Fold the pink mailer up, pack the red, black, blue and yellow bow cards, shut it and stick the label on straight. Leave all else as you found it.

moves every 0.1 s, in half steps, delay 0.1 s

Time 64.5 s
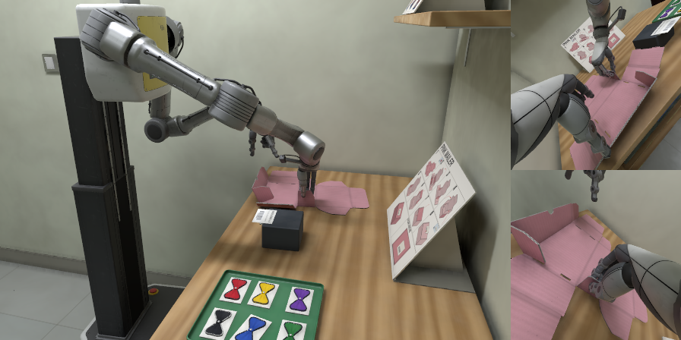C520 R544644578500600500514500599000t518546632i524560634m506560634r488560632e487549501 L509623627513599494417514554073t509510633i516390635m506453580r489457572e401603656

Rt502525488i497484493m500492496r500493497
Rt502524488
R497498496500504500500t502525488r501495498 L503498499500504500500
R497498492501510498500t502525488m499493497 L513498501500510500500e528500531
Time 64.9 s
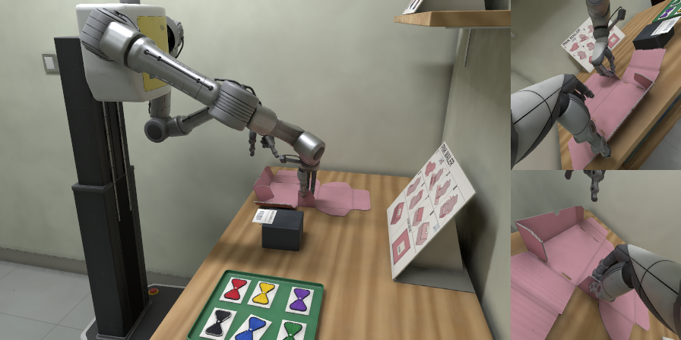C520 R544644578499600500515500599000t518547632i522560634m507559634r488558631e487549501 L509623627513599494417514555073t509510633i516390635m506453580r489457572e401603657

R496498485501518498500t502524488i499483493 L521498503500516500500e543494560
R492498479500522500500t502524488 L526500501500518500500e551490570
R488498470500526500500t502524488 L527498495500522500500
R480498467500526500500t502524488 L525498490500524500500
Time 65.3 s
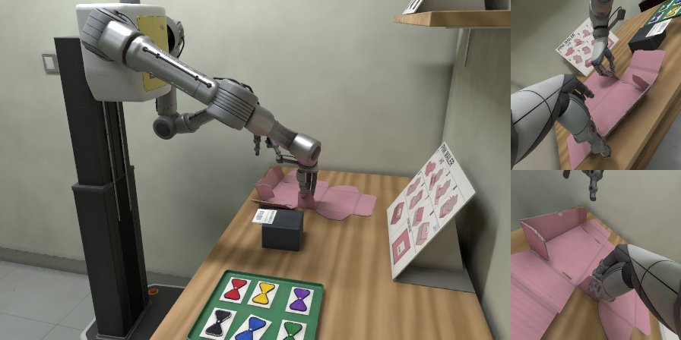C520 R543644574500600500529500596000t518547632i523560635m506559634r489558631e486547494 L514623627512599493425514565073t509510633i516390635m506453580r489457572e410601669

R476498462500526500500t502524487 L523498484500524500500
R472498460501524498500t501524488 L519498478500522500500
R475498459501522498500t501524488 L515498476500520500500
R476498462501518498500t501524488 L511496476500518500500
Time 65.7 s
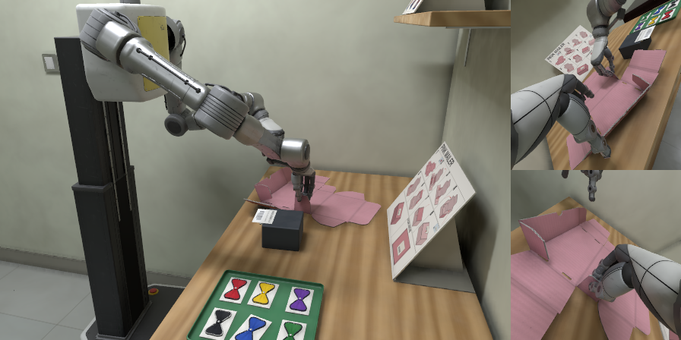C520 R538644566500600500545500589000t518547632i523560635m506559634r489558631e478552483 L519623623511599491436514576073t509510633i516390635m506453580r489457572e420600674

R481498474500512500500t500513495i500491497m500497499r500498499 L506498483498512499500
R489498486500506500500t500500499i500499500m500500501r500501500 L502498492498506499500
Rt500499500i499500500m500501500 L499498497
R497494501i499500500r500501500
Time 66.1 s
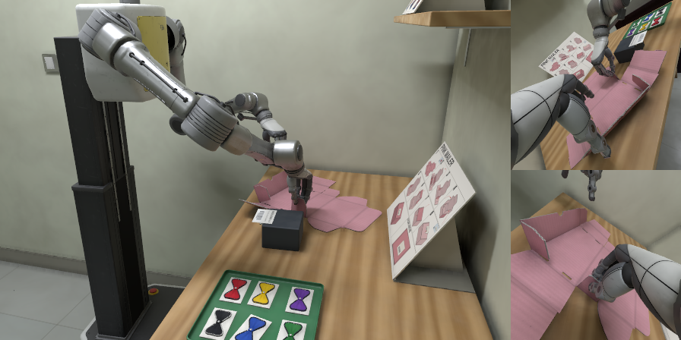C520 R536643563500600501550499587000t518544632i523561635m506560635r489558631e474555479 L520623621511599490441514579073t509510633i516390635m506453580r489457572e423599676

R497486501m500500499e509488500
R497476501e511482496
R497462501t500499499i500503499m500503500r500503500
R498448499t499492500i501508499m500508500r500509500
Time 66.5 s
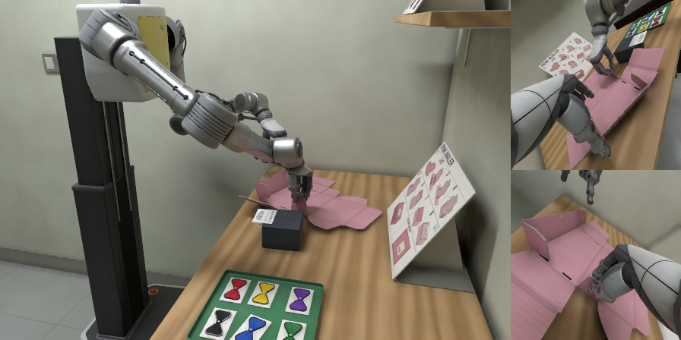C520 R536639563500600501550499587002t518544632i522563635m506561634r489560631e475552477 L520623620511599490441514579073t509510633i516390635m506453580r489457572e423600675

R498450499t498488501i502510500m500508501r500510500
Rt498490502i502506501r500508500
R498492499i501501501m500502501
Rm500501500
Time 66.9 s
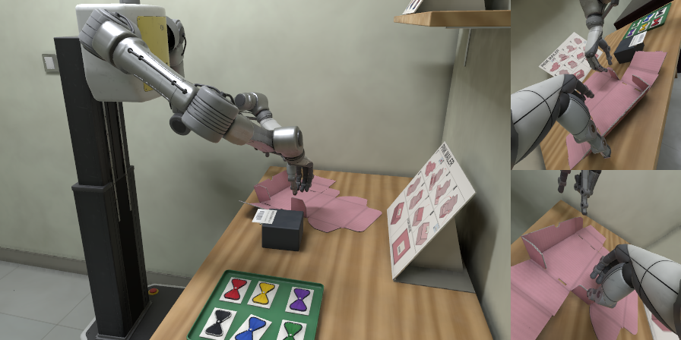C520 R536633563500600500550499587022t516532634i524571635m506569635r489570631e476549475 L520623621511599490441514579073t509510633i516390635m506453580r489457572e423600675

Rm500501500
hold
hold
L496496498
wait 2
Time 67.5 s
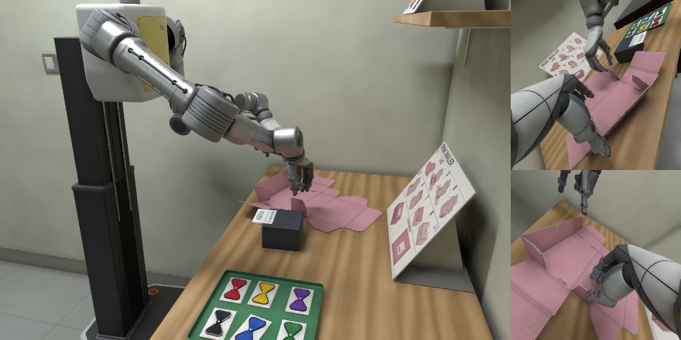C520 R536633563500600501550500587022t515532634i524570636m506570635r489571631e476549475 L520622620511599490441514579073t509510633i516390635m506453580r489457572e423600675

hold
R495526497500502500500i500499500
R494552495500504500500t500501500i500498500m500498500
R494550495t500502500m500499500r500497501
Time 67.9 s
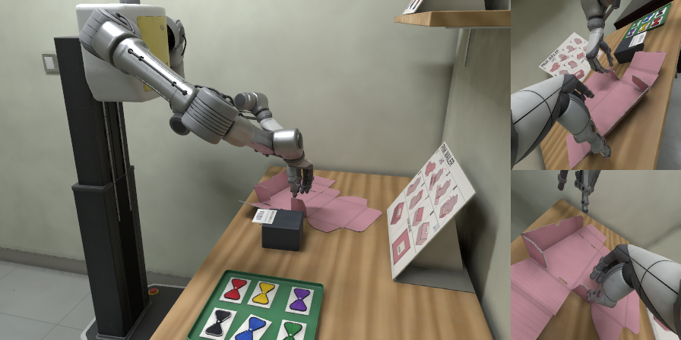C520 R536638562500600500551500586021t515532634i524569636m506569635r489571631e474552476 L520623620511599490441514579073t509510633i516390635m506453580r489457572e423600675

R498528499t501511497i500494498m500497499r500494501
R499514502t500502500i500497500m500497500r500499500
R498512499t500501501i500497500m500496500r500497500
Rt499499501i501500500m500499500
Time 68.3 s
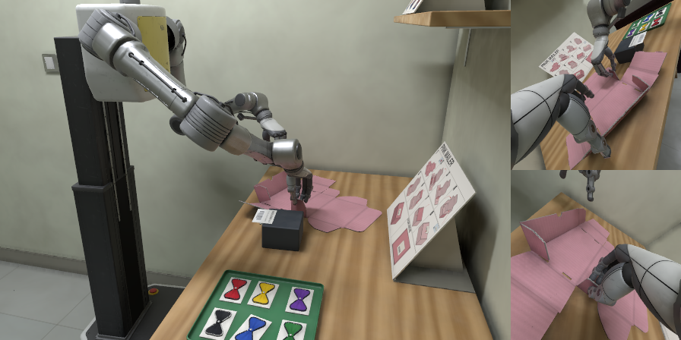C520 R536643562500600500551500586013t516536634i524565635m506566635r489567631e474555478 L520622620511599490441514579073t509510633i516390635m506453580r489457572e423600675

Rt501514495i499492497m500496498
R497498501t500501500i500499500m500499500
Rt500504499i500498500m500499500r500497500
Rt500512496i499494498m500497499r500496500
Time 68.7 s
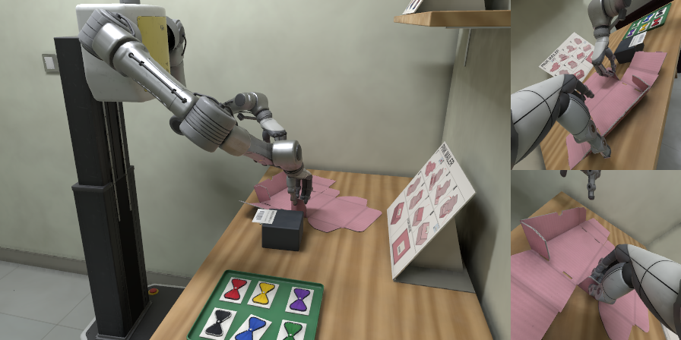C520 R536643562500600501551500586006t517541633i524562634m506564635r489564632e474556478 L520622620511599490441514579073t509510633i516390635m506453580r489457572e423600675

R498498499t503526488i498486494m500492496r500498500
Rt502525488i498485494m500492497r500497500
Rt502522489i498484493
Rt501521490m499494498r500497500
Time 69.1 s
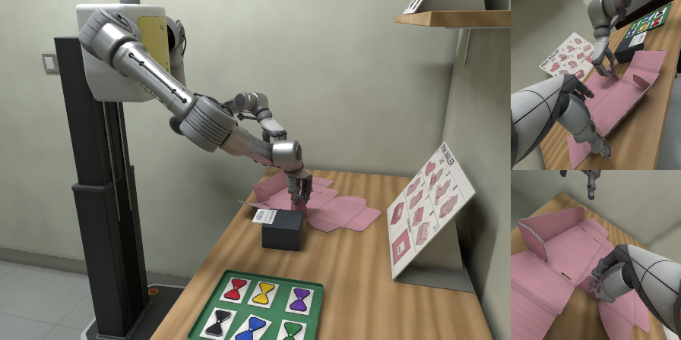C520 R536644562500600501552500586000t518547631i525561634m507560634r489560632e474556478 L520622620511599490441514579073t509510633i516390635m506453580r489457572e423600675

Rt501522490i497483493m499492497
Rt501522490r500494497
R496498500500498500500t501523489i497482493r500493497
R492498503500494500500t502524489m500492497r500495498
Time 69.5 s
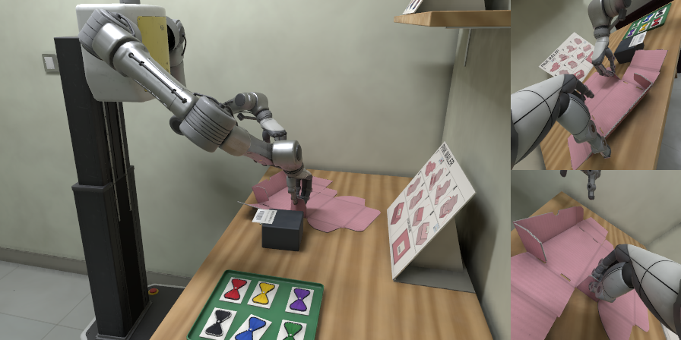C520 R535644562500600501551500586000t518547632i523560635m506559634r489558631e474555478 L520622620511599490441514579073t509510633i516390635m506453580r489457572e423600675

R490498507500488500500t502524488i498482492
R487498509500484500500t501524488
R486498511500484500500t501524488i500481491r500498499
R485498508500488500500t501524488
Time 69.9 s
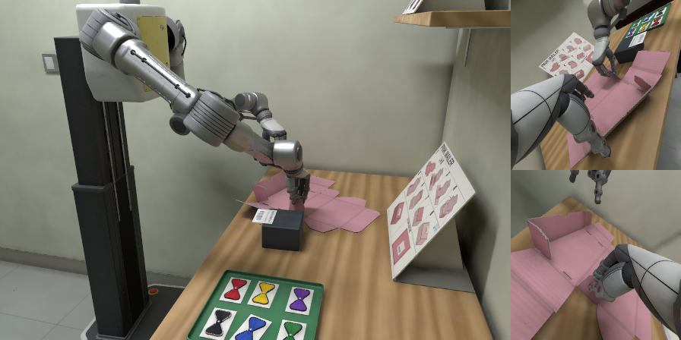C520 R534644564500600501543500590000t518547632i524561635m506558634r489555630e477552479 L520623620511599490441514579073t509510633i516390635m506453580r489457572e423600675

R489498506500490500500t501524488
Rt501525488i494485493
Rt501526487
R497498501500500500500t502526488i493485493m499493496
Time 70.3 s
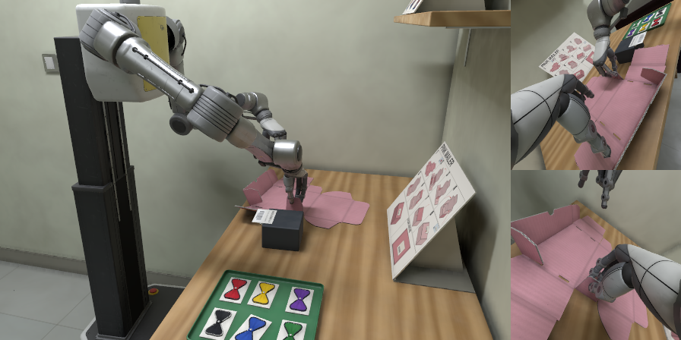C520 R532643564500600501539500592000t518546632i527559634m507559634r489559631e478550480 L520622620511599490441514579073t509510633i516390635m506453580r489457572e423600675

Rt502525488
Rt501525488i496483492
Rt501524488r500497499
Rt501524488 Le502506481
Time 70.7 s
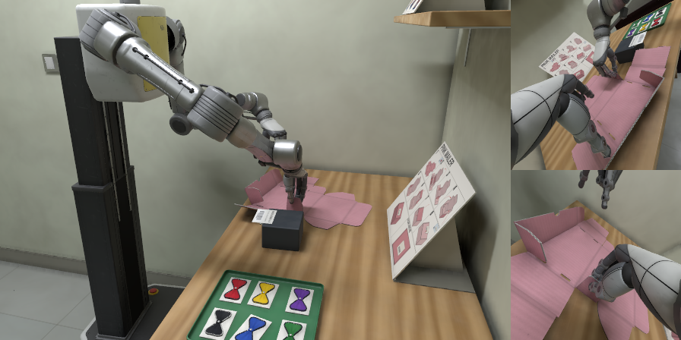C520 R532643565500600500539500592000t518546632i523560635m506559634r489558631e478550480 L520623620511599490441514579073t509510633i516390635m506453580r489457572e423600675

Rt501524488 Le497514454
Rt501524488 Le493520435
Rt501524488m500492496 Le495520429
Rt501524488 Le500514447
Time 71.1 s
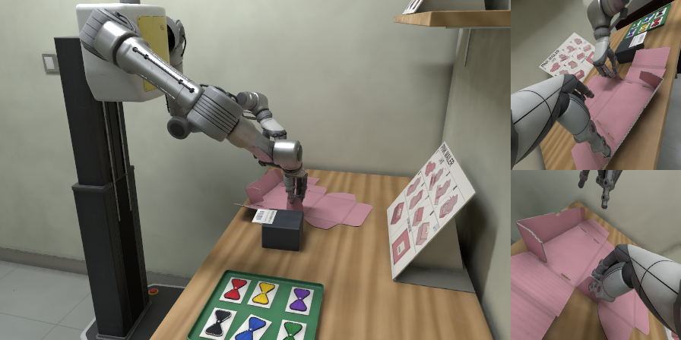C520 R532643565500600501539500592000t518546632i523560635m506559634r489558631e478550480 L520623620511599490441515579073t509510633i516390635m506453580r489457572e421603664

Rt501524488
Rt501524488
Rt500524488
Rt500524488
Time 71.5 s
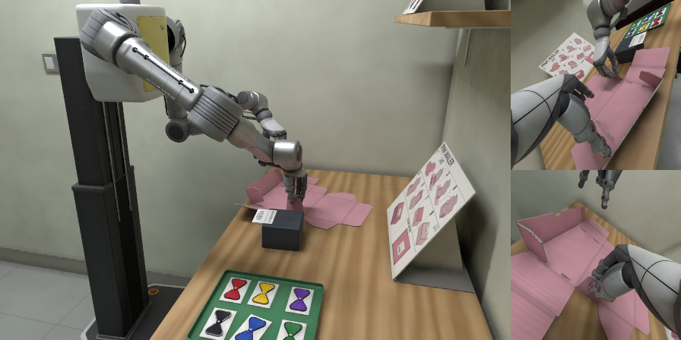C520 R532643565500600501539500592000t518546632i523560635m506559634r489558631e478550480 L520623620511599490441514579073t509510633i516390635m506453580r489457572e421604661

Rt500524488
R497498501500502500500t500524488
R498498504500504500500t500524488m500492495
R501498507500504500500t500524488
R501500507500504500500t500524488
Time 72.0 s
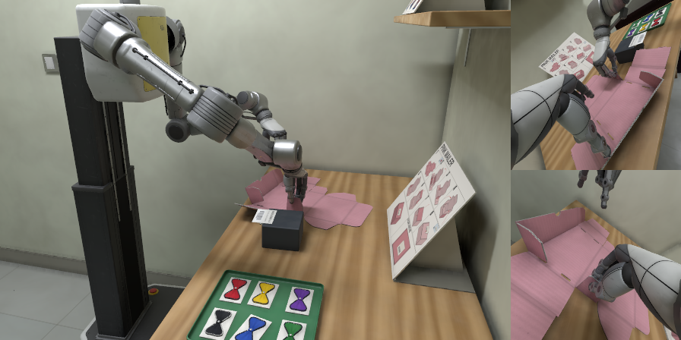C520 R533643565500600501540500592000t518546632i523560635m506559634r489558631e478551480 L520622620511599490441514579073t509510633i516390635m506453580r489457572e421604661

R500500504500504500500t500513495i499491496m500496498r500499500
Rt500501500i500499500m499500500r500501500
R497496501t500499500i500501500m500501500
R498494499r500501500
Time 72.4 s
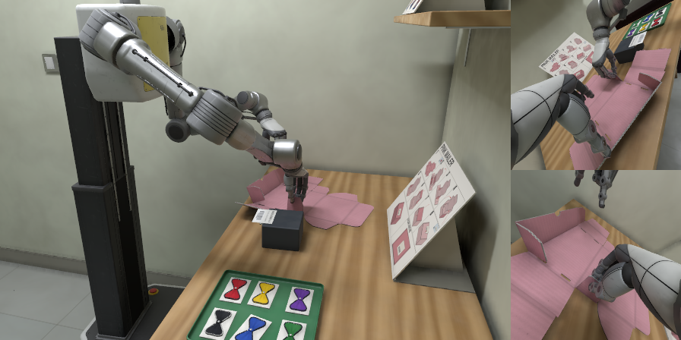C520 R533643566500600501542500591000t518545633i524561635m506560634r489558631e477552480 L520622620511599490441514579073t509510633i516390635m506453580r489457572e421604662

R498488499 L498500504t500498501i500501500
R498476499 L499504511
R497460501t500497500i500503500m500504500r500504500 L499508515t501495500i500502500
R497446501t498490500i500509500m499509500r500510500 L501510516t500491502i500504501m500500499r500500499
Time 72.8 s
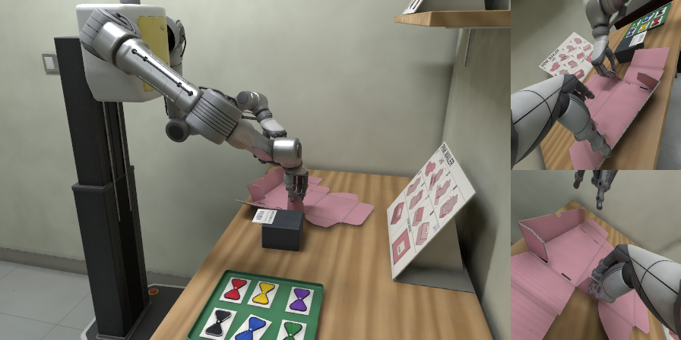C520 R533640566500600501542500591002t518544633i523562635m507561634r489559631e477550479 L520623622511599490441514579069t509508633i516395636m506453580r489457572e421604663

R491452514500504500500t499494500i500505500m500504500r500506500 L501510516t500501500i500495499m500500501
R483476532500508500500t499493501i501505500m500505501r500507500 L501508516t500501500i500497499m500500501
R474494550500512500500t499495501i501503500m500503501r500505500 L501508516499498497500t500499499
R473502553500514500500t499492501i501507500m500507501r500507500 L501508516t500498499r500500501
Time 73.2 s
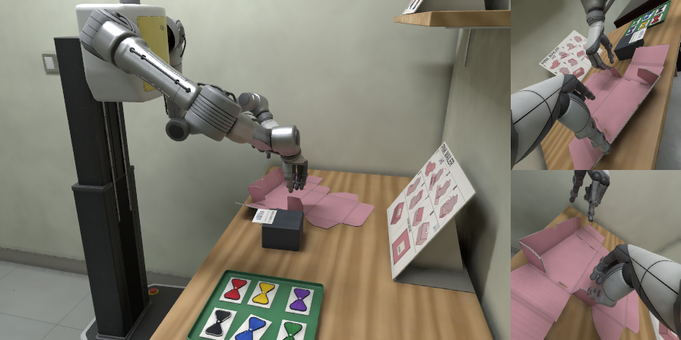C520 R531633570500600501545500589018t516535633i524569635m506568635r489569631e476552479 L520625625511599490441514579065t509505634i517397637m506453580r489457571e420603665

R472500555500514500500t499495501i500504501m500504501r500504500 L501510516t501497499i500500498
R473502553501514498500t499494500i500506500m500506500r500505500e487544532 L501510516t501496500i500502498
R474502552501514498500i500502500m500503500r500502500e488542534 L501510516t501494500i500504498
R475506548500514500500t499494500i500505500m500505500r500505500 L502508514500498500500t501494500i500500499
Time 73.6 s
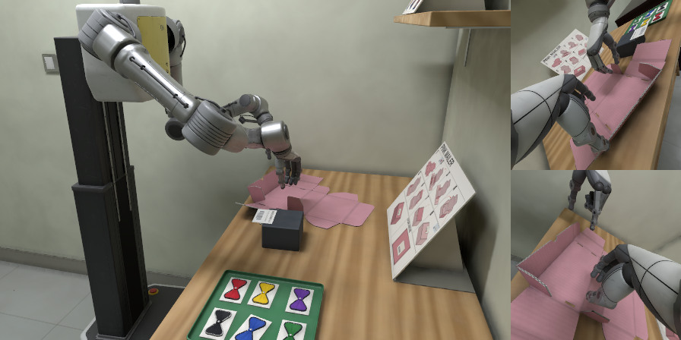C520 R526634581500600500554500584032t515527634i524576635m506575635r489575631e473562485 L521628628512599490440515579058t510500634i517401636m506453581r489457572e419603666

R478512543500514500500t500498500i500502500m500502500r500502500 L500508513t501495500i500503500
R479522535500514500500t499496500i500505500m500504500r500505500 L499508515t500497500i500505500
R485532524499514497500r500503500 L501510516499500497500t500488500i500515500m500500498r500499498
R490544511499514497500t499494500i500506500m500506500r500506500 L501508516t500498500i499501500m501500500r500499500
